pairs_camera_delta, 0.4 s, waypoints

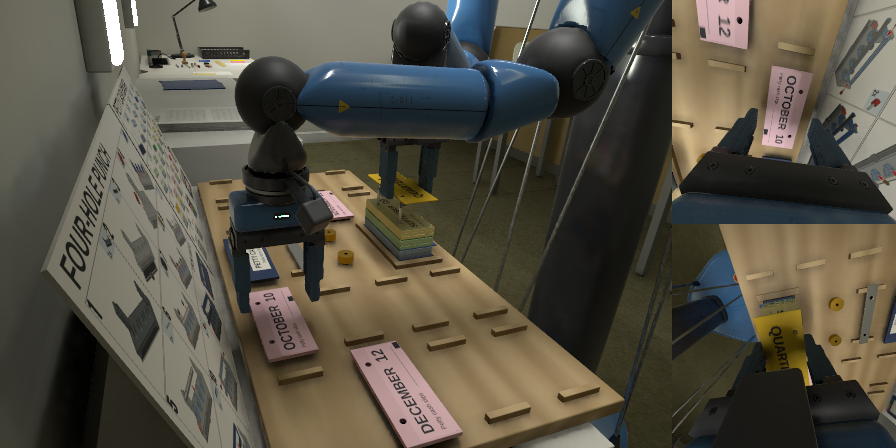R 109 -57 739, -3 91 41, -94 12 -32, 55. L -67 80 557, -3 91 41, -94 11 -32, 71. Base. Camera 372, 3 -91 -41

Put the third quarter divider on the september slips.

R: position x=+0 y=+11 z=+5 rotation rx=-0.2 ry=+0.3 rz=+0.0 grip=-6 | L: position x=+1 y=+1 z=+1 rotation rx=+0.0 ry=-0.5 rz=-0.1 | base forward=+0 left=+0 turn_left=+0.0
